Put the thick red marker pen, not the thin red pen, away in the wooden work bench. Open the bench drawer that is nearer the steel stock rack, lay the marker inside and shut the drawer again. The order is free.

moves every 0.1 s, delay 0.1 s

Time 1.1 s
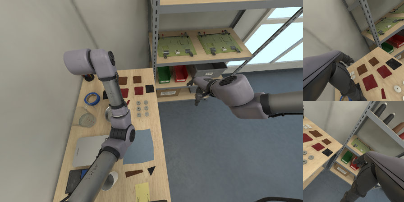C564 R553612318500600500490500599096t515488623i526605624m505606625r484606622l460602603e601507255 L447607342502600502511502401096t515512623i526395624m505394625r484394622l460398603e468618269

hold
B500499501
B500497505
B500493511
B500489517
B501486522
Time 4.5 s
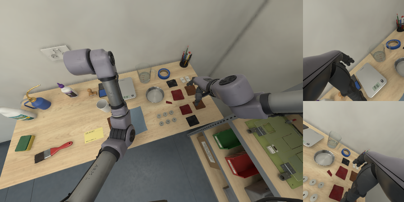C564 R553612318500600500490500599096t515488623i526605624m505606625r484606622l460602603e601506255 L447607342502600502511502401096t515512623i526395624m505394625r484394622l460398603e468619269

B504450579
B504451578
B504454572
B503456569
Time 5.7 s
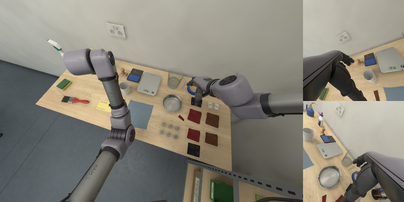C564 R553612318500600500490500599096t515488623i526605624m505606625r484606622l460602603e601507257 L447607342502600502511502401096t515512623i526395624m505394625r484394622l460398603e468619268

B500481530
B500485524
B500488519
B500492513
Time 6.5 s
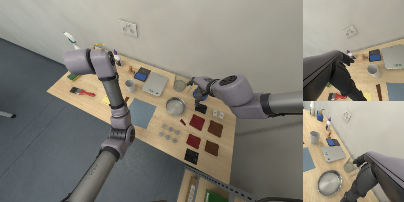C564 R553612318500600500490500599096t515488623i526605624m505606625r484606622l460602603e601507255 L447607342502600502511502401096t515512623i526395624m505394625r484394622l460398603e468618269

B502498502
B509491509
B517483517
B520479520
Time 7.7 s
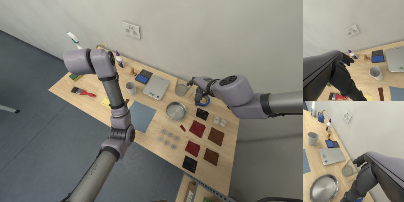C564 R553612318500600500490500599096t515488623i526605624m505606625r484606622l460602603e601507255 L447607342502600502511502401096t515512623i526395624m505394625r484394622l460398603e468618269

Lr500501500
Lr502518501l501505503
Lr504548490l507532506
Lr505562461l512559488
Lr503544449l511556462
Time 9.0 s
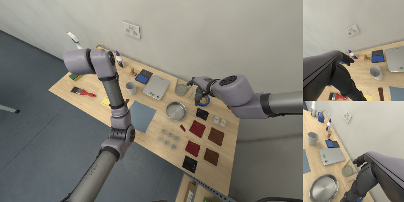C564 R553612318500600500490500599096t515488623i526605624m505606625r484602622l460601604e601507255 L447607342502600502511502401096t515512623i526395624m505394625r489460566l473463559e468618269

Rr503456449l511444462
Rr501482457l505470452
Rl501493468
Rr500500493l500500490
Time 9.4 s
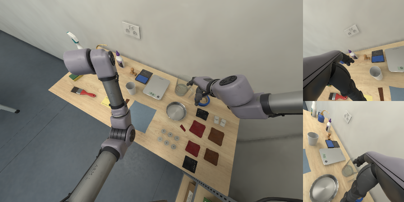C564 R553612318500600500490500599096t515488623i526605624m505606625r489540573l473537572e601507255 L447607342502600502511502401096t515512623i526395624m505394625r489460566l473463559e468618269

R501500501t500501500i500499500m500499500r500500498l500500496 Lt500499500i500501500m500501500
R508497504502502502500t500504501i500496501m500495500 L501505496500503499500t500496501i500504501m500505500
R517495509504505504500t500508501i499493501m500492500 L501511491500507497500t500492501i499507501m500508500
R531494513506509506500t500510501i499490501m500490500 L502518484500511495500t500490501i499510501m500510500
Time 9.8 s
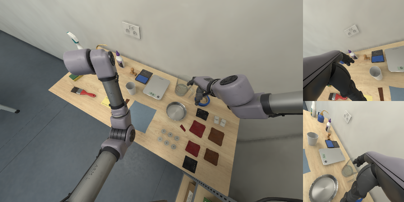C564 R554612319499600501491499600096t515489623i526604625m505605625r489540566l473537560e604508254 L447607341502600502510502401096t515511623i526396625m505395625r489460566l473463559e468619268

R541494517508512507500t500511500i499489500m500489500 L503522478500515494500t500489500i499511500m500511500
R548496517510513507500t500511500i499490500m500489500 L504523474501517494500t500489500i499510500m500511500
R550500517511514506500t500511500i499490500m500489500 L504521471503518495500t500489500i499510500m500511500
R551502517512515505500t500511500i499490500m500489500 L503520468505518496500t500489500i499510500m500511500
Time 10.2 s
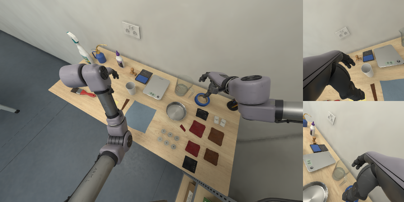C564 R569609325490599513507488599073t515502624i524590626m505591625r489540566l473537559e627527245 L449615333510599502490503401074t515498624i524410626m505409625r489460566l473463559e463628262

R547503515512515503500t500511500i499489500m500489500 L504519467506518496500t500489500i499511500m500511500
R545503514512516502500t500511500i499490500m500489500 L512518465506518495500t500489500i499510500m500511500
R541503512512516501500t500510500i499490500m500489500 L520518463505518495500t500490500i499510500m500511500
R539503509512516502500t500509500i499494500m500495500 L524520461503518494500t500491500i499506500m500505500
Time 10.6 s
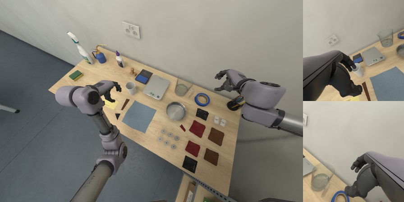C564 R589610333489594531529473592047t515516624i523578626m505578625r489540566l473537559e641557233 L452623319517598507465512407047t515484624i523422626m505422625r489460566l473463559e456640249

R538504508512516503500t500502500i500495500m500495500 L525524458502518494500t500498500i500505500m500505500
R535506505511516504500t500503500 L523527456500518495500t500497500
R533505504510516504500t500504499i500495499m500496499r500500499 L523529458499518495500t500496499i500505499m500504499
R532506503510516505500t500499500i500499500m500499500r500500499 L523532460498519496500t499500500i500501500m500501500
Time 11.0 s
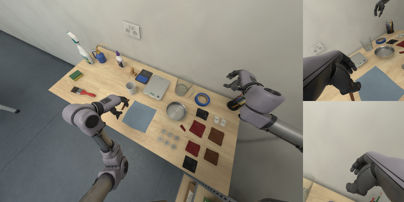C564 R605611337494588548550461578033t515522624i523570626m505570625r489540566l473537559e643578226 L461633302525597505444518419033t515478624i523430626m505430625r489460566l473463559e457648232

R529507501510515506500t500501500r500501500 L521532462498519496500t500499500
R528508500510515507500r500500501 L520532463498519495500
R527508499509516508500t500501500 L519531464498519494500
R528508499509516508500 L519531466499518494500
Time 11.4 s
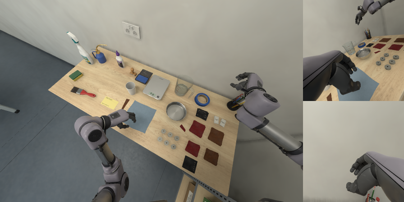C564 R618614338499580560569457558030t515524624i522569626m505569625r489540566l473537559e640593222 L470646285530595496425521437030t515476624i522431626m505431625r489460566l473463559e459653214

R528508498508516508500 L518532467501518493500
R528509497507516508500 L516534468502517491500
R528509496507516508500 L513536467503516490500
R527509496506516508500 L511535467504515489500
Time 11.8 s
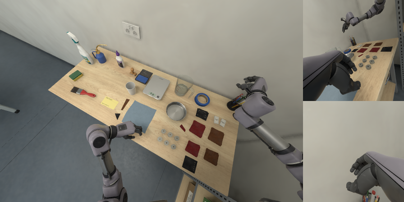C564 R630617338505573569585461536030t515524624i522569626m505569625r489540567l473537559e636603220 L478659271537592488414529458029t515475624i522431626m505431625r489460566l473463559e457654198

R528508496505517508500 L511536465505514487500
R527509495504518508500 L510535464505511485500
R526510493504518507500 L509535462505509484500
R525511492503518507500 L508535462505505483500
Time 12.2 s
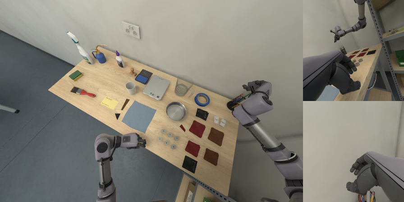C564 R641621336513568572595470511030t515524624i522569626m505569625r489540567l473537559e633611221 L483674256551585485415547478029t515475624i522431626m505431625r489460566l473463559e450652182

R525510492502518507500 L507535462505502482500
R521511492500518507500 L503534464505498482500
R519512491500518507500 L501533467504494482500
R516512490499518508500 L499531473503490484500
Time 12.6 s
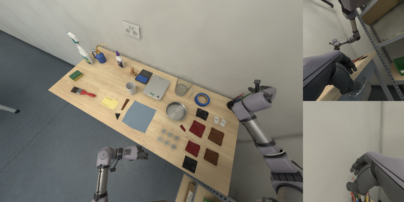C564 R651625333523568570597479489030t515524624i522569626m505569625r489540567l473537559e628618224 L487686243567573488426566486029t515475624i522431626m505431625r489460566l473463559e441648169

R515512490498518508500 L499531479503487486500
R511513490497518509500 L500531486502485488500
R507514490496517509500 L503529493501484489500
R504513491495516509500 L509526502500484490500
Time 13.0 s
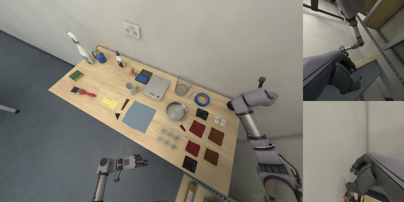C564 R658630329531572562593490464030t515524624i522569626m505569625r489540567l473537559e622623231 L487698233583556502446581479029t515475624i522431626m505431625r489460566l473463559e437646165

R501512492495514508500 L516524509499485490500
R499509494496511507500 L523518517499486489500
R498506496497508505500 L528513520499488488500
R499503498 L526507517499492490500
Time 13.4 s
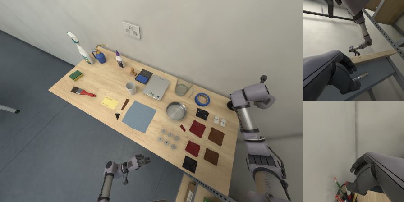C564 R659636324534580549583499444030t515524624i522569626m505569625r489540567l473537559e616626238 L493709236588541524468589468029t515475624i522431626m505431625r489460566l473463559e442649171

L520503513499495493500
L511501507
hold
L500500500500500500500
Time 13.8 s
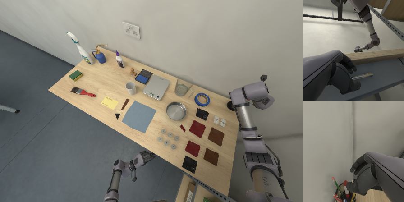C564 R659637324534582547581500441030t515524624i522569626m505569625r489540567l473537559e615627240 L502711242590531531481591464029t515475624i522431626m505431625r489460566l473463559e448652179

hold
hold
L507501504
L513502508
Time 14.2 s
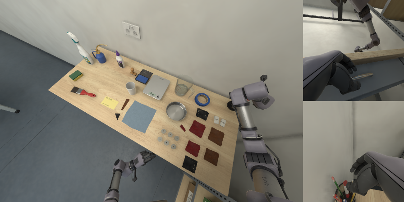C564 R659637324534582547581500442030t515524624i522569626m505569625r489540567l473537559e615627240 L502711242590531531481591464029t515475624i522431626m505431625r489460566l473463559e449652179

L517501510
R500500500 L516501509
L515501507
L514500506
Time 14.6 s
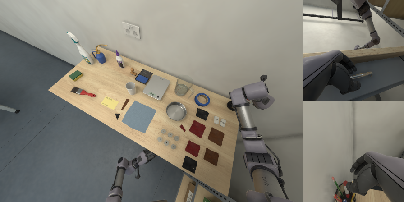C564 R659637324534582547581500442030t515524624i522569626m505569625r489540567l473537559e615627240 L508711245590531531481591464029t515475624i522431626m505431625r489460566l473463559e453652183

L513500504
L511500504
L506500502
hold
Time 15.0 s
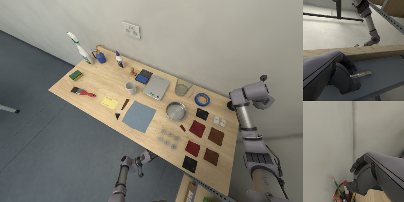C564 R659637323534582547581500442030t515524624i522569626m505569625r489540567l473537559e615627239 L514711247590531531481591464029t515475624i522431626m505431625r489460566l473463559e456652185

L500500500
Lt500499500i500503500m500502500
Lt500496500i499506500m500505500
Li499506500m500505500
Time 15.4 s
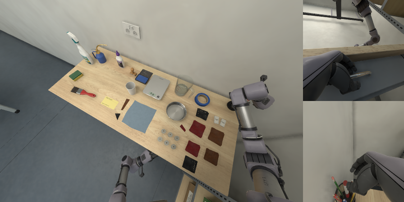C564 R659637323534582547581500442030t515524624i522569626m505569625r489540567l473537559e615627239 L514711248590531531481591464028t515475624i522432626m505432625r489460566l473463559e456652185

Lt500496500i499507499m500505500
Lt500496500i499507499m500505500
Lt500496500i499506500m500505500
Lt500496500i500504500m500505500
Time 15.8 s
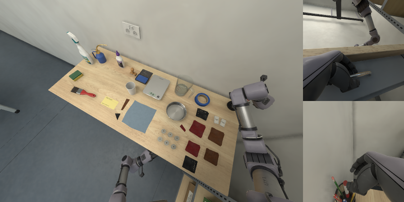C564 R659637323534582547581500442030t515524624i522569626m505569625r489540567l473537559e615627239 L514711248590531531481591464015t515470624i521441625m505439625r489460566l473463559e456652185

Lt500496500i500505500m500505500
Lt500496500i500501500m500505500
Lt500496500m500505500
Lt499500500m500506500
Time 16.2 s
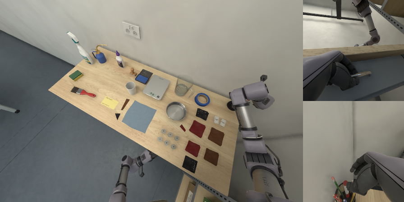C564 R659637323534582547581500442030t515524624i522569626m505569625r489540567l473537559e615627239 L514711248590531531481591464007t515466624i521443626m505445626r489460566l473463559e456652185

Lt501486495i499510496m500506496r500500499l500500499
Lt503476490i499516494m500510494r500500497l500500497
Lt503481492i499513495m500505495
L499499498t504478491i499515494m500505497r500500497
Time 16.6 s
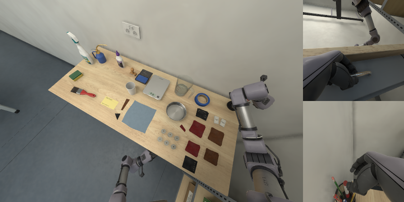C564 R659637324534582547581500442030t515524624i522569626m505569625r489540567l473537559e615627239 L514712248590531531481591464000t514462623i521445625m505452623r489460564l473463557e456652185

L495499492t504474488i499517492m500506496r500500497l500500498
L491499484t505470485i498519491m500508495l500500498
L486500474t506466482i498521490m500510494r500500497l500500498
L480500464t507463478i498523489m500513491r500499497l500499498
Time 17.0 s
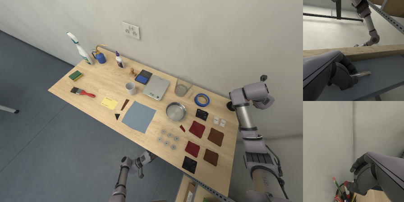C564 R659637324534582547581500442030t515524624i522569626m505569625r489540567l473537559e615627239 L513712246590531532481592465000t513462623i521445625m505451623r489460561l473463555e456652183

L473500452t508461477i498524488l500499498
L471499447t508461477i498526488m500515491r500499497l500499498
L472498449m500514491r500499498l500499498
L472498450
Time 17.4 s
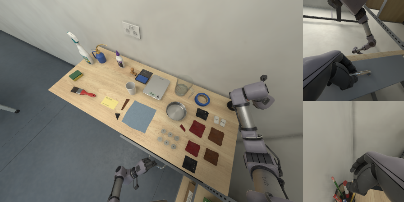C564 R659637323534582547581500442030t515524624i522569626m505569625r489540567l473537559e615627240 L505712231590531531481591464000t514460622i521446625m505454621r488459558l473462553e451650174

L472498449500500500500t507461477r500499499l500499499
L471498448r500499499l500499499
L471498448
L472498449
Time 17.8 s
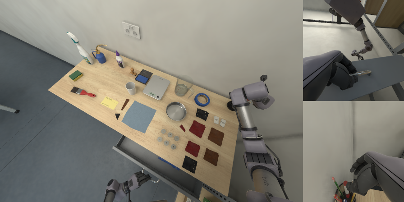C564 R659637324534582547581500442030t515524624i522569626m505569625r489540567l473537559e615627239 L495712211589531532481591464000t514460623i521447626m505455621r488458556l472460551e443645163

L474498452
L476498456
L481498465
L486498476
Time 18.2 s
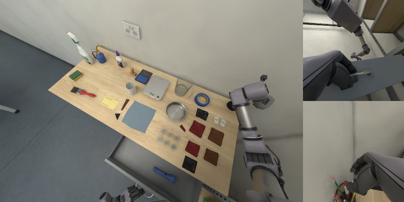C564 R659637324534582547581500442030t515524624i522569626m505569625r489540567l473537559e615627239 L484712190589531532481591464000t514460623i521447625m505455621r488457556l472460551e436642158

L493498488
hold
Lt507461477
hold
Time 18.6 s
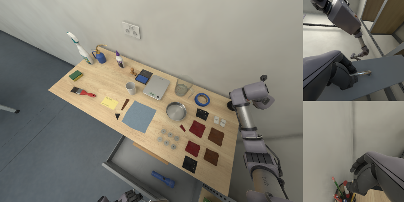C564 R659637324534582547581500442030t515524624i522569626m505569625r489540567l473537559e615627239 L482712186590531532481591464000t514461623i521447625m505455621r488457556l472460551e434642158

L499500499500500500500
hold
Lt507460477i498524488m500512492
L499499499
L500500499500500500500
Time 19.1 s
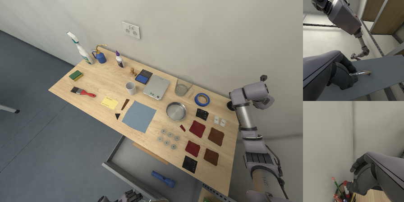C564 R659637324534582547581500442030t515524624i522569626m505569625r489540567l473537559e615627239 L482712186590530532482591464000t514460623i521447625m505455621r488457556l472460551e435642158

Lm500513492
Li498525487
Lt507462477m500512492
L500500499500500500500i498526487
hold
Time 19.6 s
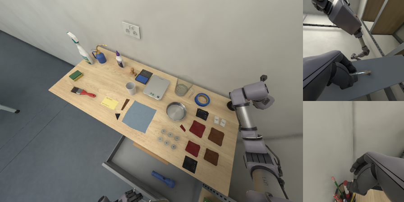C564 R659637324534582547581500442030t515524624i522569626m505569625r489540567l473537559e615627239 L482712186590530532482591464000t514459623i521447626m505456621r488457556l472460551e435642159

Lt507463477m500511492
Lt507463476
Lt507464476
R501504501500501500500 Lt504480489i499515494m500504497
R503511503500502500500 Lt502501499i500502500m500497501
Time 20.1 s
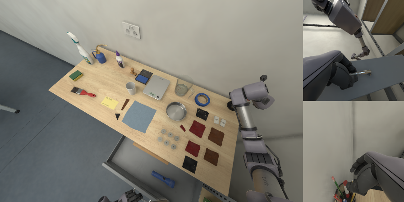C564 R659637324534582547581500441030t515524624i522569626m505569625r489540567l473537559e615627239 L482712186590530533483592464000t514459622i521447626m505456621r488457556l472460551e435642159

R505517505499502501500 Lt502504499i500499500m500496501
R506520506499502501500 L500500499t502504499m500496501
R506519506500502500500 Li500500499m500497501
R505518505 Lt500501500i500499499
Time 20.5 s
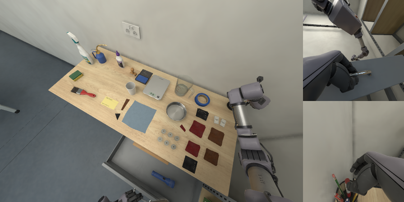C564 R661644326534583545579500439030t515524624i522569626m505569625r489540567l473537559e612629242 L482712186590530532483592464001t516464621i521445627m505452622r488457556l472460551e435642159

R504515505 Lt499503501i501493500m500496500
R503514504 Lt498507502i501490497m500488502r500502505l500501504
R503513504 Lt499510502i502484497m500484503r500501505l501502505
R503513504 Lt500510501i501489498m500485502r500500506l501502506
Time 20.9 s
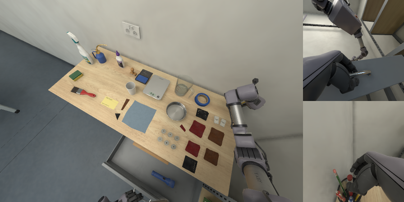C564 R662651328535582545579500439030t515524624i522569626m505569625r489540567l473537559e608631244 L482712186590530532482591464013t515469623i522439625m505444623r488459558l472461553e435642159

R502510503 Lt501506501i500495501m500491501r500501506l500501505
Lt500502501r500501506
Lt500499501r500502506l500500502
R501499501t500501500i500497500m500498500 Li500501500r500500505l500500501
